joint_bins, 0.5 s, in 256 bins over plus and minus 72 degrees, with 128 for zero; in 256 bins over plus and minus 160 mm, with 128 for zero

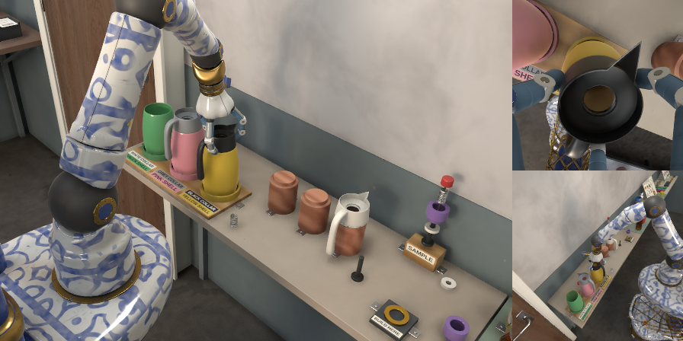R joints -2 26 16 105 -16 41 127, 534 111 177, 17 -2 -99, -16 -99 -1, 71, tips 0 -43 146, 38 22 146, -37 22 146. Torso joints 497. Base. Camera -305 -615 853, 67 48 -57, 61 -79 5

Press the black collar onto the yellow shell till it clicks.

128 128 128 127 128 129 128 101 128 128 128 128 128 128 128 128 128 128 128 128 128
